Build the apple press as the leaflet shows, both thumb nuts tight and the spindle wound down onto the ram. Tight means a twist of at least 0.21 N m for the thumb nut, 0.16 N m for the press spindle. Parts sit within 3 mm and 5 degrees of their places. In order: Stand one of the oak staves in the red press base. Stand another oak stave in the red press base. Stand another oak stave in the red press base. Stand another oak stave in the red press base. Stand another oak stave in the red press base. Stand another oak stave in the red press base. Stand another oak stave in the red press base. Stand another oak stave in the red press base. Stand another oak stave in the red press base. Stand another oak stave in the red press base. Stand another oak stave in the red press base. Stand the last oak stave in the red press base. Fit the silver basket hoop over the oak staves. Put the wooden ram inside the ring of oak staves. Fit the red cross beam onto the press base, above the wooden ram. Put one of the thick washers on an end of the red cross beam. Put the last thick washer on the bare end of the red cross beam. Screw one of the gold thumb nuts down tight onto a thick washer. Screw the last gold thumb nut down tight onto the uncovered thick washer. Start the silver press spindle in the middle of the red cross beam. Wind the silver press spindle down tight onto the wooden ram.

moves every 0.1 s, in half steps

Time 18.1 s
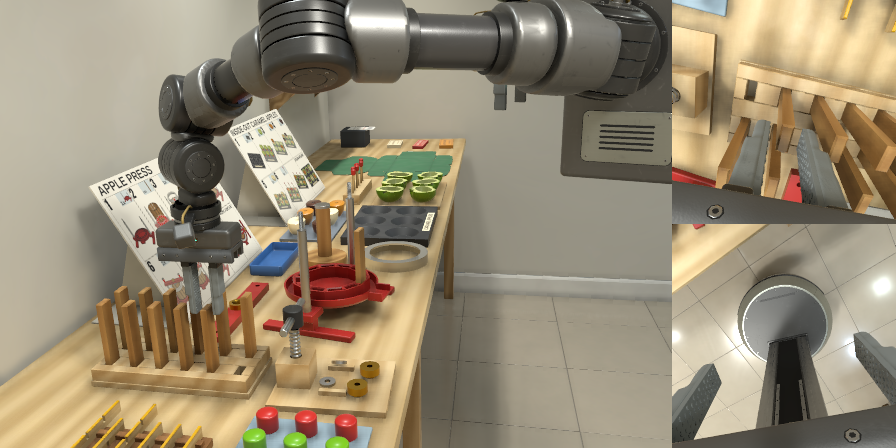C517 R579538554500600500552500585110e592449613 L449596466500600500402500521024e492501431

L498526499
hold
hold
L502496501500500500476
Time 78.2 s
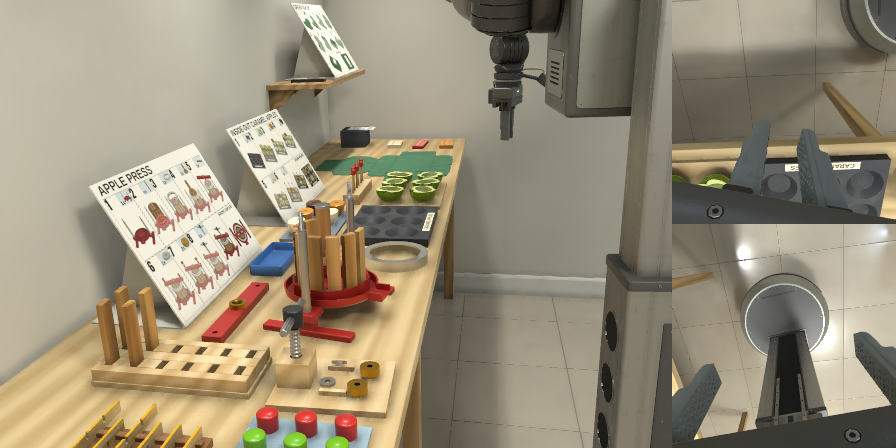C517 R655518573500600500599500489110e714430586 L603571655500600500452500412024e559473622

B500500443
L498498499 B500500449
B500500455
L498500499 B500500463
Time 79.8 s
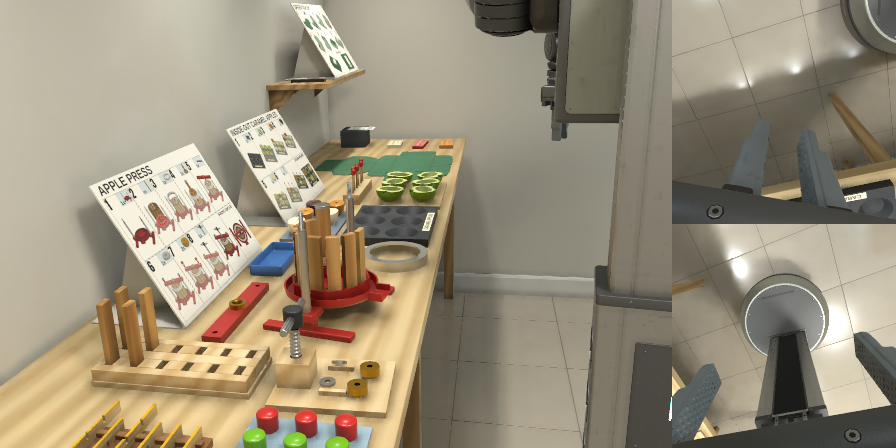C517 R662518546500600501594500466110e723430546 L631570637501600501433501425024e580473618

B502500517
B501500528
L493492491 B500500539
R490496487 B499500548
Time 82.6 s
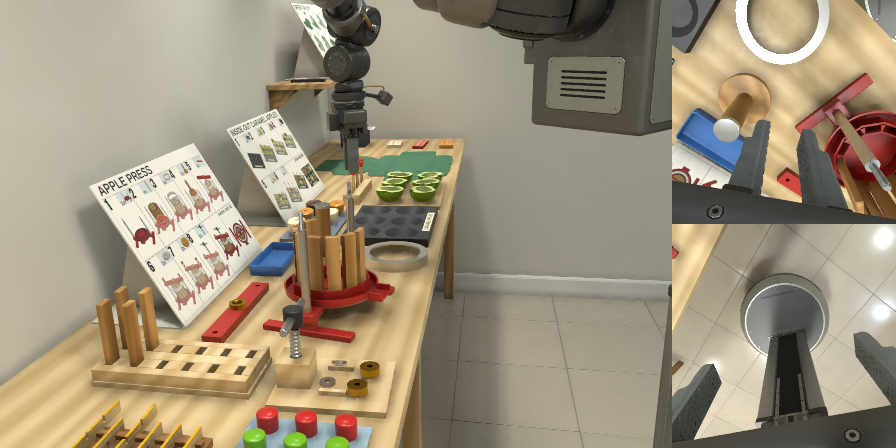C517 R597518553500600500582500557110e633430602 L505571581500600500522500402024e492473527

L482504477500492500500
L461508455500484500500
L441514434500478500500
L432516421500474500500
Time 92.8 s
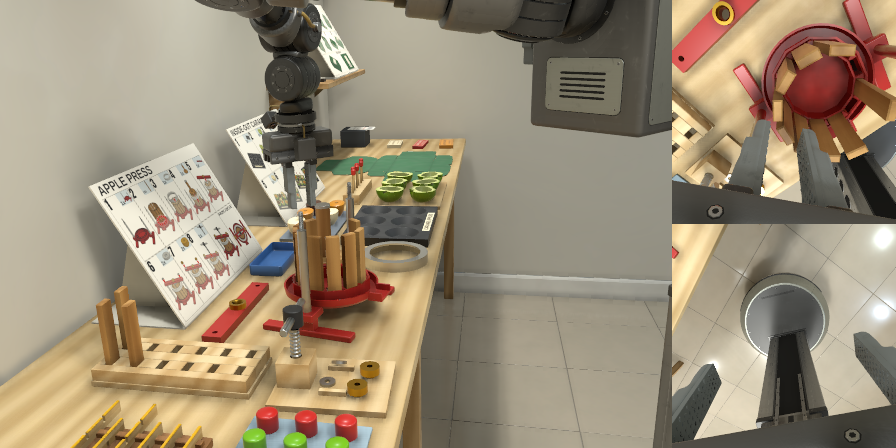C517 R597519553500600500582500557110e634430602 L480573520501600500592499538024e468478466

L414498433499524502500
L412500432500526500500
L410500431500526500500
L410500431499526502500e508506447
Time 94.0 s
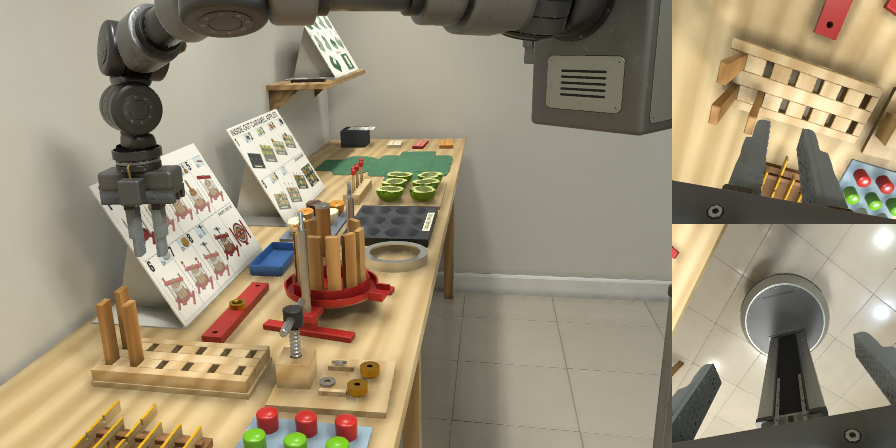C517 R597518553500600500582500557110e633430602 L425579478501600500599499486024e469486443

L450562464499514502500
L473560482499508502500
L489538495
hold
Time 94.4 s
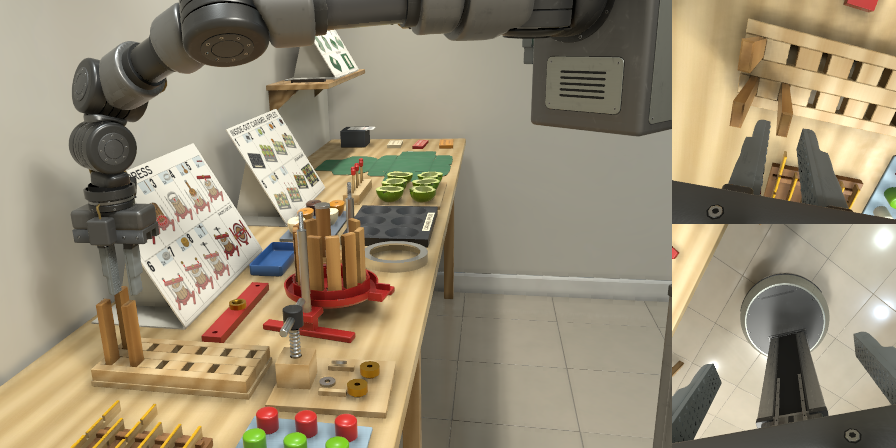C517 R597518553500600500582500557110e633430602 L418590472501600500598499479024e468493449

hold
hold
hold
L499518502
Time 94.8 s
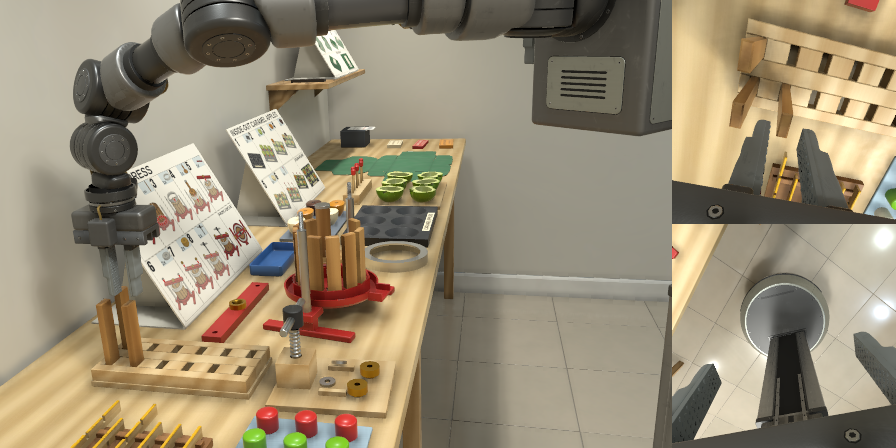C517 R597518553500600500582500557110e633430602 L418590472500600500598500479024e468493449

L502536501
L502544501
L502540501
L500524500
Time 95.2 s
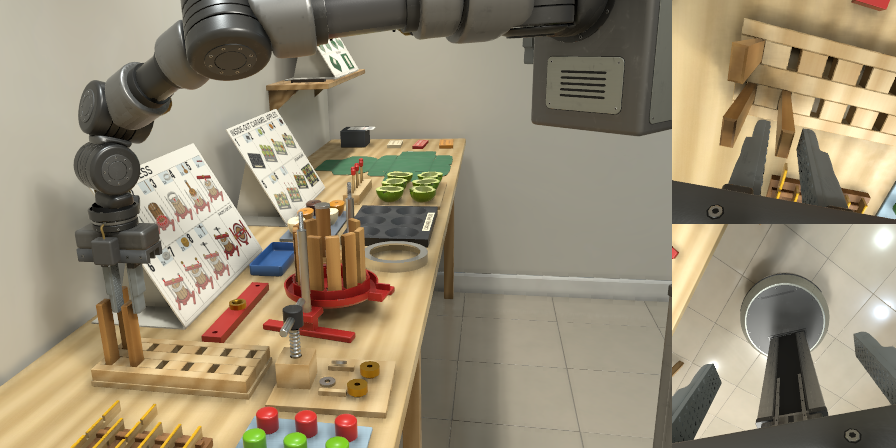C517 R597518553500600500582500557110e633430602 L418598473500600500598500479024e468497451

hold
hold
L502498501500500500476
hold
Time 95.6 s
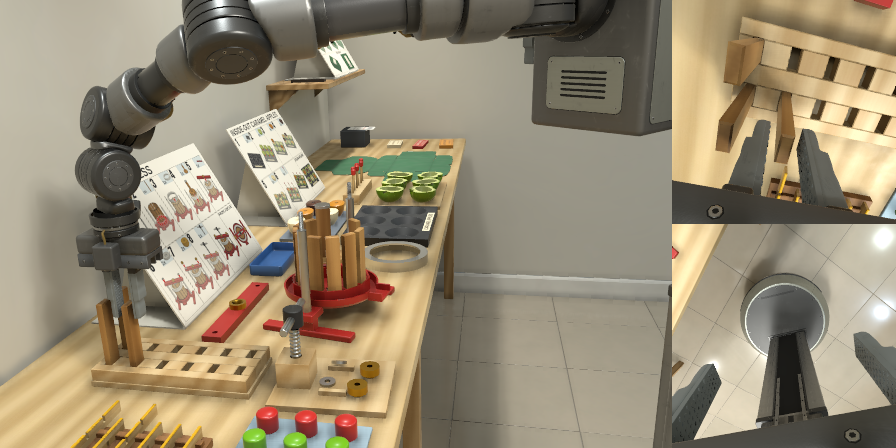C517 R597518553500600500582500557110e633430602 L418599472500600500598500479024e468498452

hold
L500500500
hold
hold
L500470500
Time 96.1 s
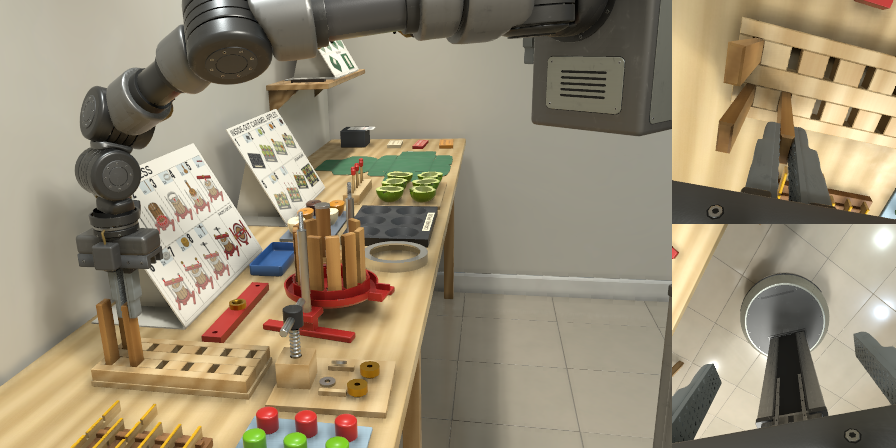C517 R597518553500600500582500557110e633430602 L418599473500600500598500479009e468498452

L500436500
L504406502
L511396505
L526396515500498500500
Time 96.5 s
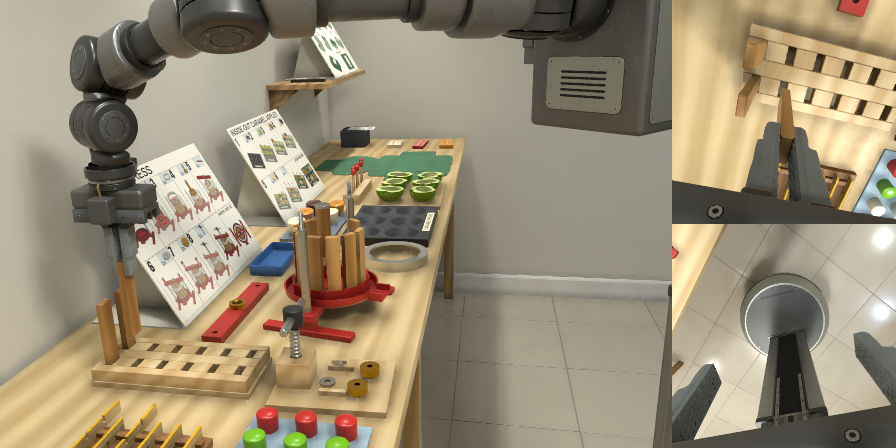C517 R597518553500600500582500557110e633430602 L419579473500600500598500479009e468490446

L543404527500496500500
L561418541498494499500
L575434549499492497500
L585450556499490497500e505480487
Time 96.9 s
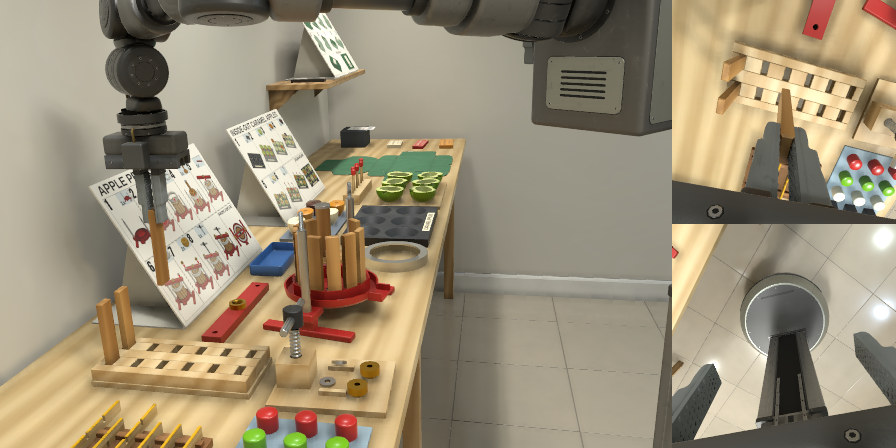C517 R597518553500600500582500557110e633430602 L432564482499600500599501484009e471484438

L590462558501490498500e504474495
L593470562501490498500e501472507
L595476562501490498500e498476519
L595478562499490497500e495478526
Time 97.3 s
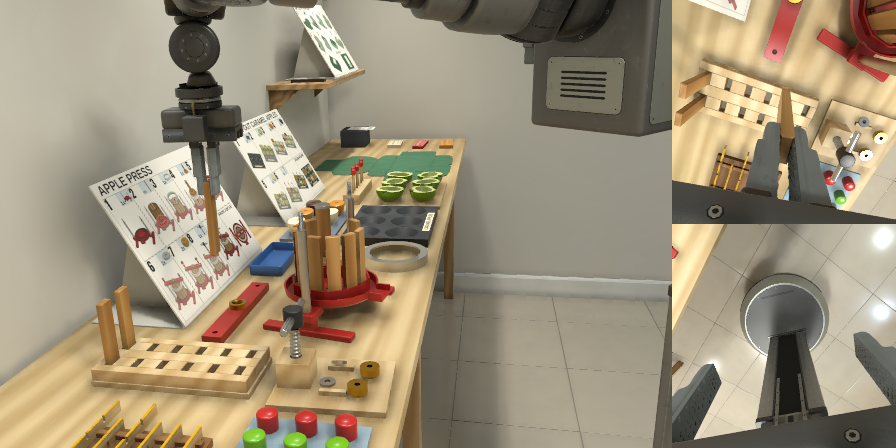C517 R597518553500600500582500557110e633430602 L451558494499600500600501491009e471479438

L595478562501490498500e496470535
L595478562501490498500e496462544
L597478563501490498500
L595478562501490498500e499460565
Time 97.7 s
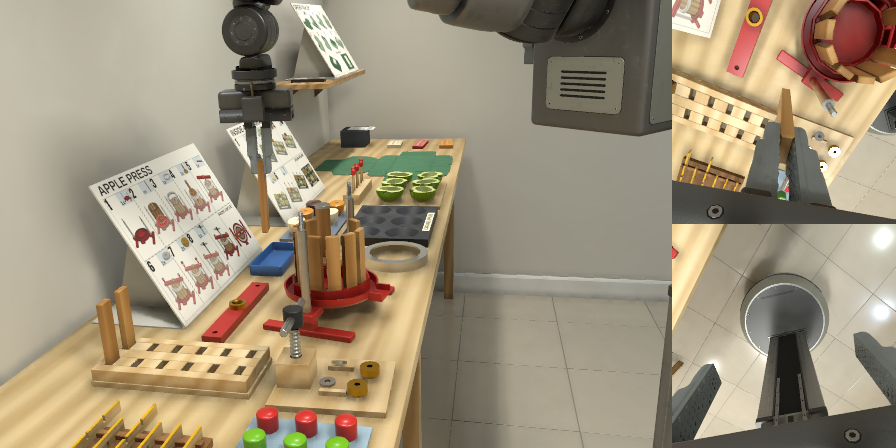C517 R597518553500600500582500557110e633430602 L470553507499600500600501498009e470472447

L594480564499490497500e501450574
L595480562499490497500e505450580
L597478563501490498500e508458584
L597478563501490498500e512462588
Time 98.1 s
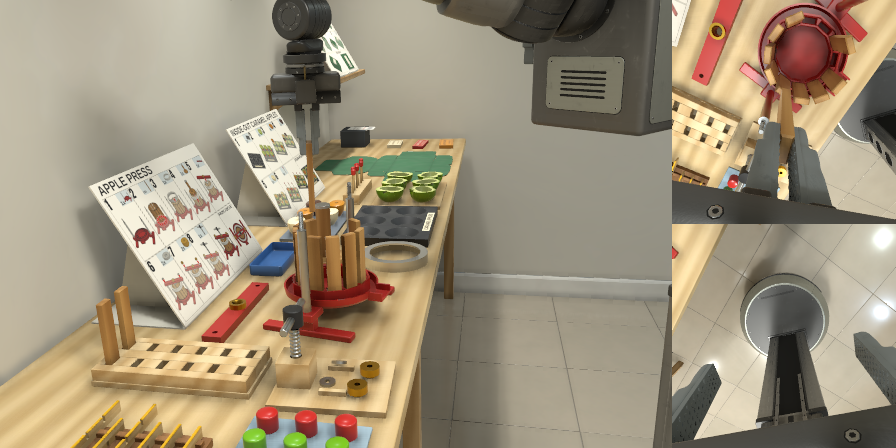C517 R597518553500600500582500557110e633430602 L489548520499600500600501505009e471462462

L595484562501490498500e517466597
L589510557501490498500
L576540550501492498500
L549576532499494497500
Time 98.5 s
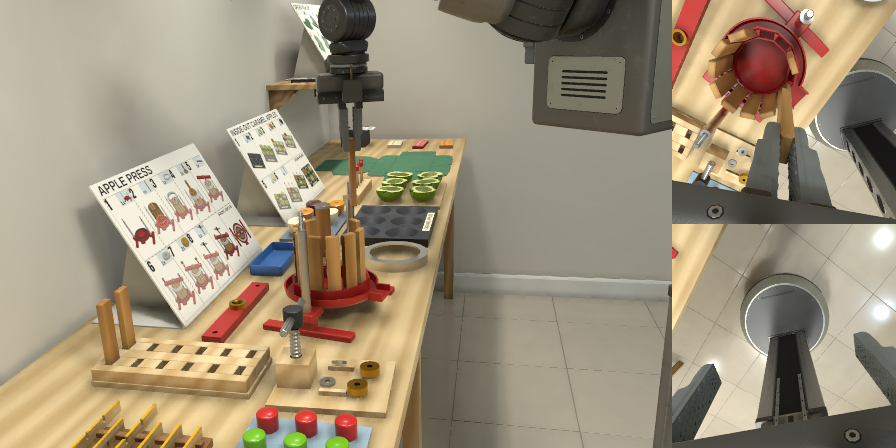C517 R598518553500600500582500557110e633430602 L506552531499600500599501511009e474459482

L522600516
L507614503
L501614498
L501598498502500501500
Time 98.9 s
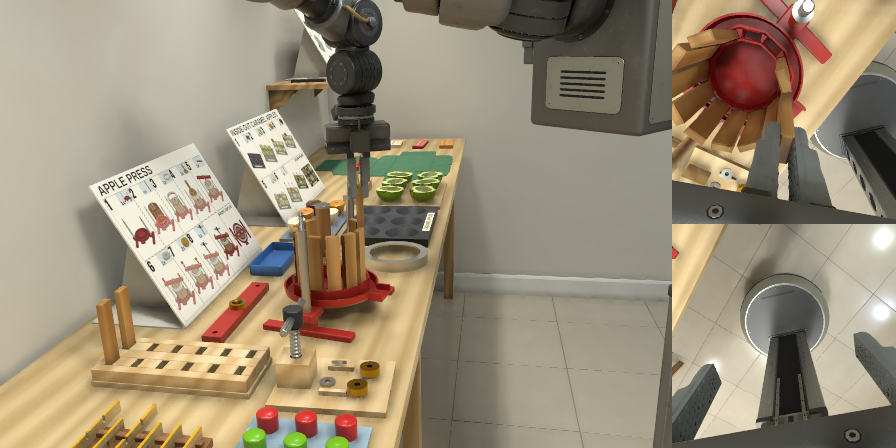C517 R597518553500600500582500557110e633430602 L507575532501600499599500512009e472474492

L502574501
L503542499
hold
hold
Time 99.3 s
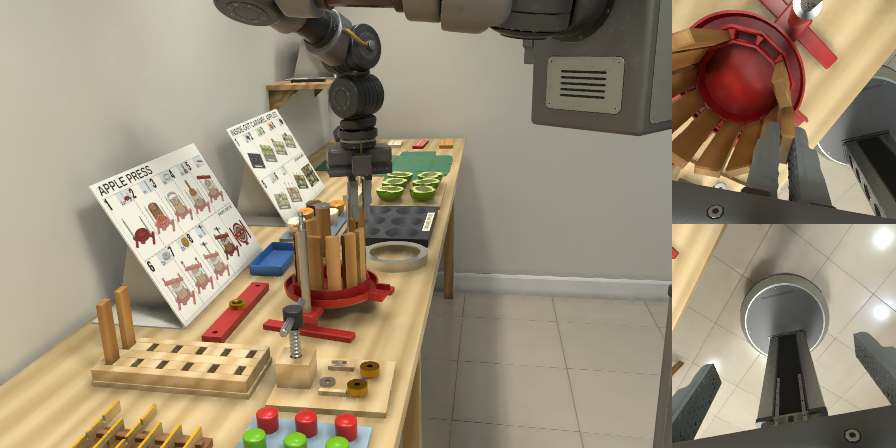C517 R597518553500600500582500557110e633430602 L507582532500600500599500512009e472482494

hold
hold
L499510502
L499520502
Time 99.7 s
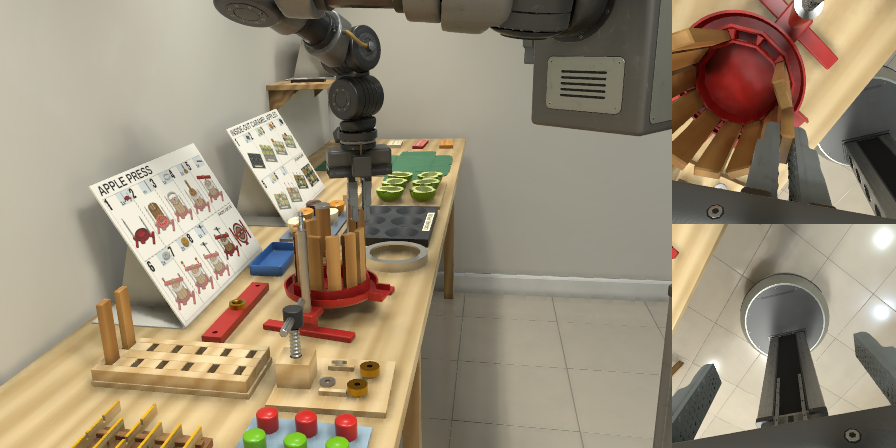C517 R597518553500600500582500557110e633430602 L507584532500600500599500512009e472482494

L500526500
L498526499
L500526500
L500524500
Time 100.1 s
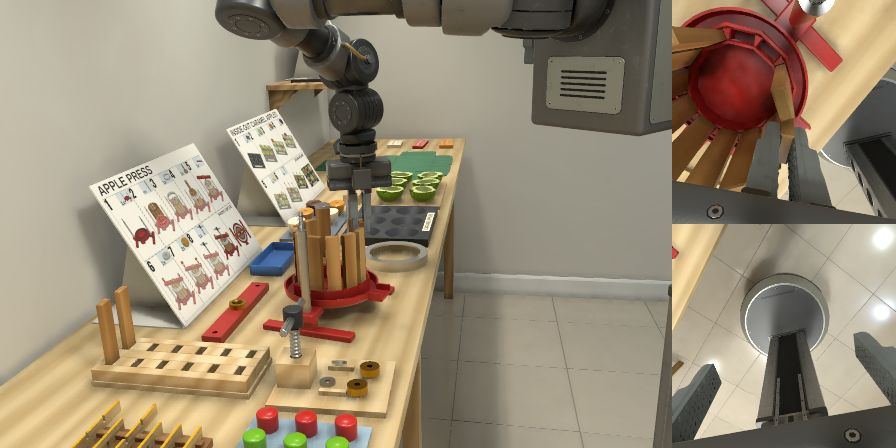C517 R597518553500600500582500557110e633430602 L507588532500600500599500512009e472486494

L500514500
hold
hold
L500502500500500500515
hold
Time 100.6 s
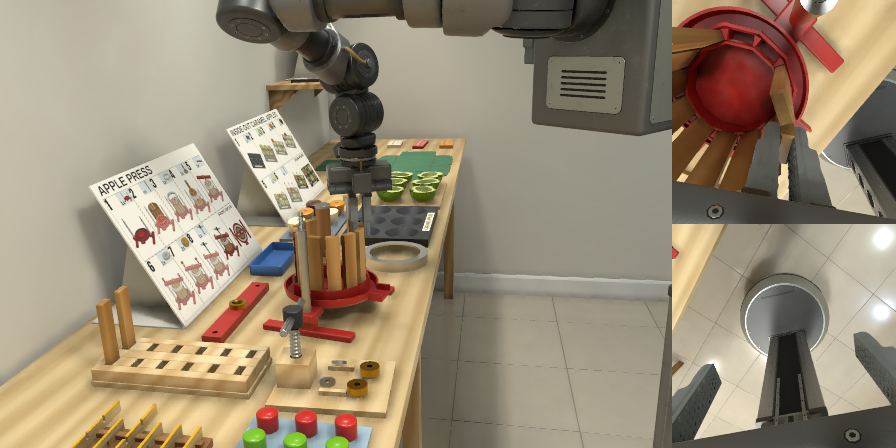C517 R598518553500600500582500557110e633430602 L507590532500600500599500512009e472488495

hold
L500500500
hold
hold
hold
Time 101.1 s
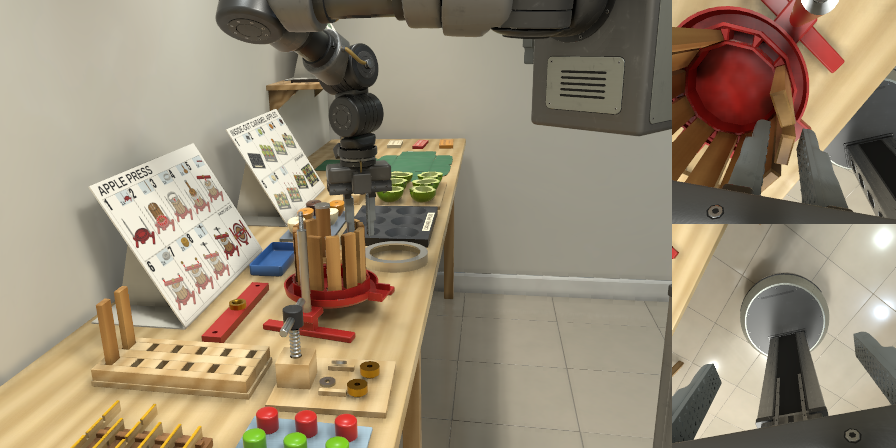C517 R597518553500600500582500557110e633430602 L507590532500600500599500512024e472488495

L500470500
L498440499
L485418494500502500500e498438473
L468418482500504500500e493436449
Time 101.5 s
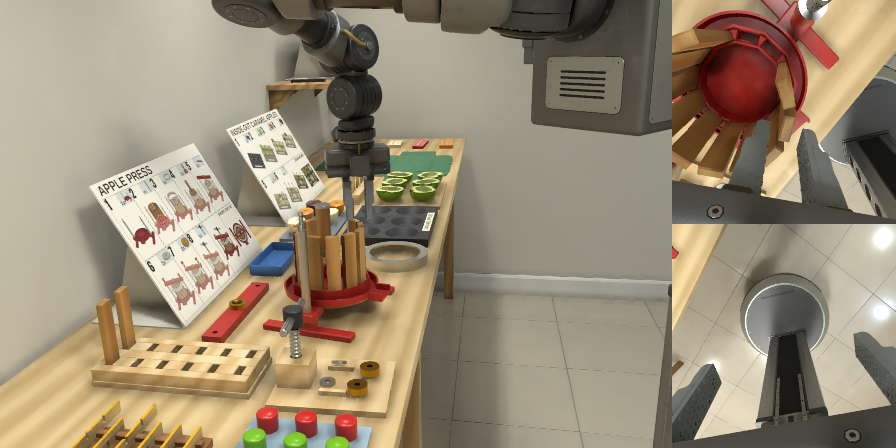C517 R597519553500600500582500557110e633430602 L506580531500600500599500511024e471480492

L439442470500506500500
L413474459500508500500
L400494453498510499500
L399500452498510499500
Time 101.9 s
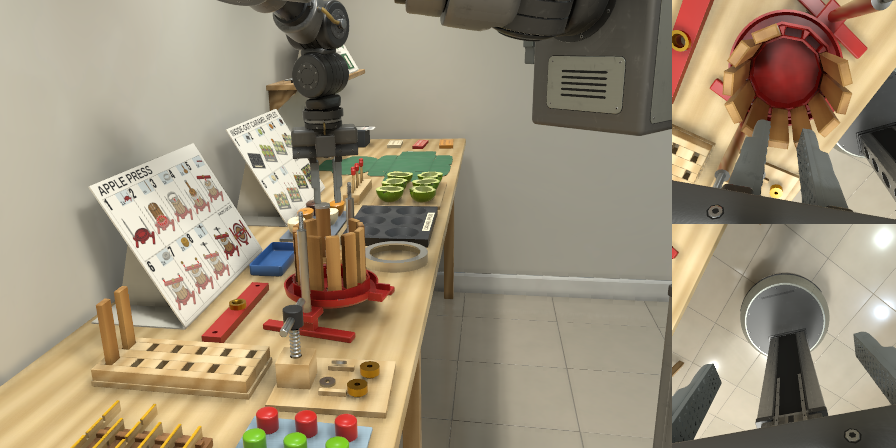C517 R598518553500600500582500557110e633430602 L490572524500600500600500506024e468476474

L400500455499510502500
L402500454499510502500e499504432
L400500453499510502500e501502442
L400498453500510500500e502504449
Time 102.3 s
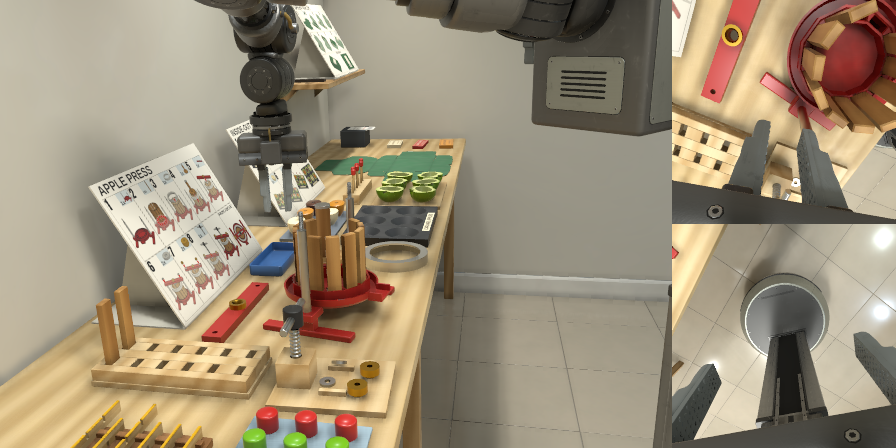C517 R598518553500600500582500557110e633430602 L469572514500600500600500498024e468477459

L400500453500510500500e503504458
L400502453499510502500
L400502455499510502500
L400504455499510502500e499518487
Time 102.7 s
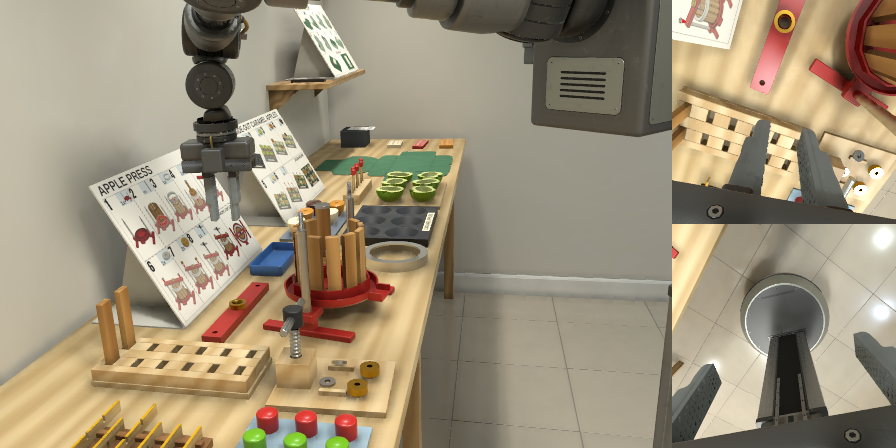C517 R597518553500600500582500557110e634430602 L448573504501600500600499491024e468479453

L401508456499510502500
L400512453499510502500
L401518456501510503500e495526522
L403528457499510502500
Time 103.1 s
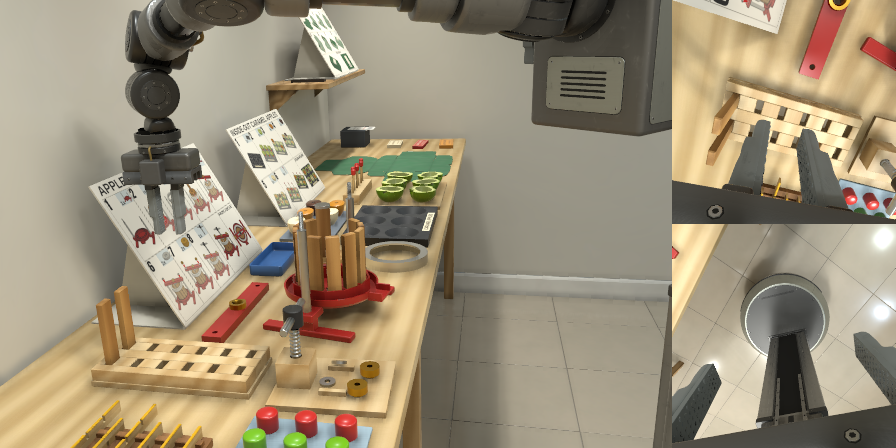C517 R597518553500600500582500557110e633430602 L430574496501600500599499485024e467483454

L409542459499508502500
L419554465499508502500
L445562476
L470558489499504502500
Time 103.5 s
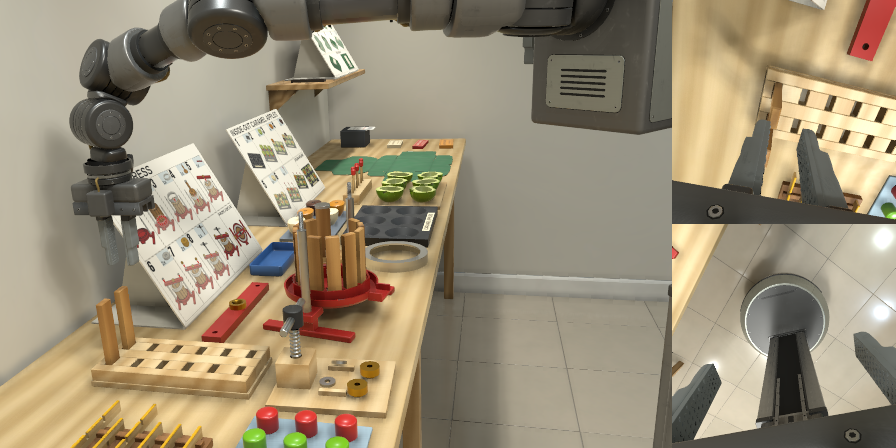C517 R597518553500600500582500557110e633430602 L413583488501600500598499479024e467493468

L488538497
L498514499
hold
hold
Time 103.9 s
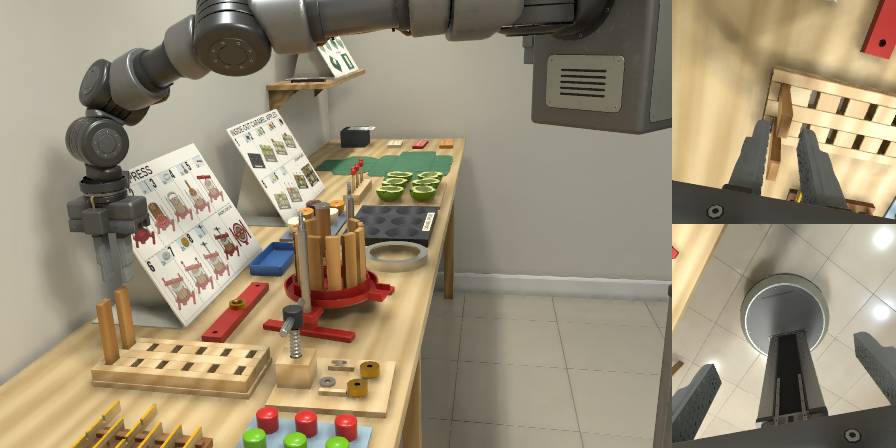C517 R597518553500600500582500557110e633430602 L410590487500600500598500478024e467497471

hold
L499520502
L499538502
L500544500
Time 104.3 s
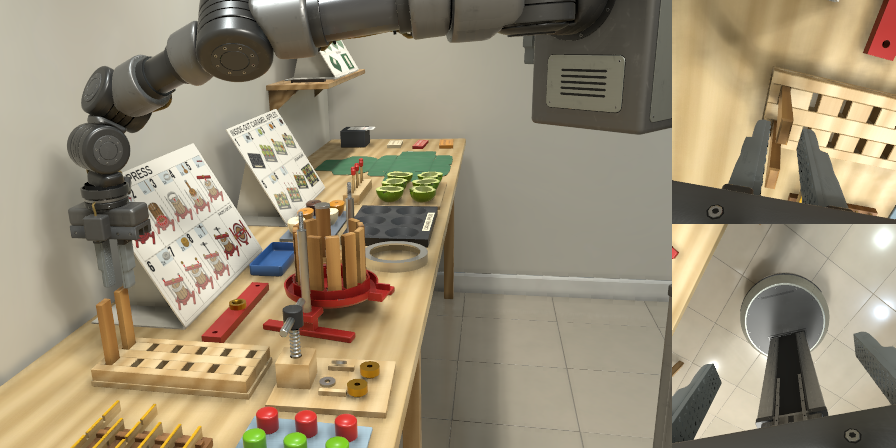C517 R597518553500600500582500557110e633430602 L410594487500600500598500478024e467500472

L502538501
L503524499
L500508500
hold
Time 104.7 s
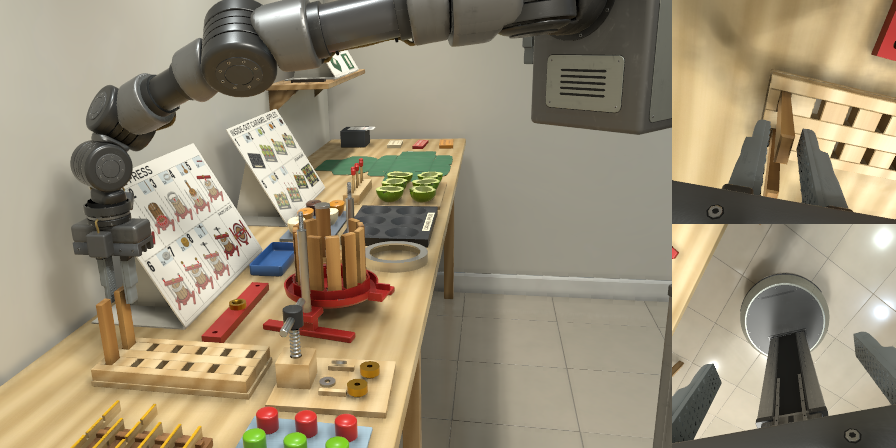C517 R597518553500600500582500557110e633430602 L410599487500600500598500478024e468504474

L502500501500500500476
hold
L500500500
hold
